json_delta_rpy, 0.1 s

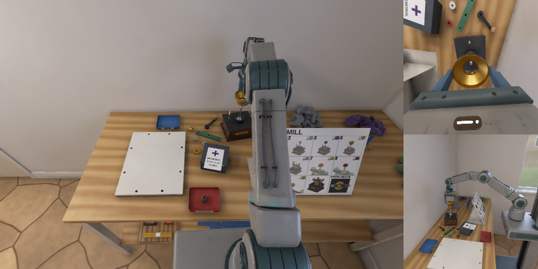R 723 -88 244, 0 1 -100, 99 16 0, 83. Base. Head -3 49. Camera 2 146 800, 66 -3 -75, -5 -100 0

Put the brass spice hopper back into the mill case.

{"arm": {"position": {"x": 0.4, "y": -0.5, "z": -6.6}, "grip": 0.67}}
